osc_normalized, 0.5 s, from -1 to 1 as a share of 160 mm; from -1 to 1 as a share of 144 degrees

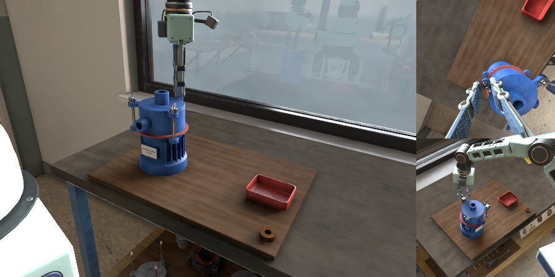R 538 326 213, 0 1 -100, -53 -85 -1, 23. Base. Camera 58 -273 423, 64 64 -42, 72 -69 4

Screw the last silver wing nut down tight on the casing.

[-0.001, 0.000, -0.002, 0.002, 0.003, -0.444, 0.67, 0.000, 0.000, 0.000]
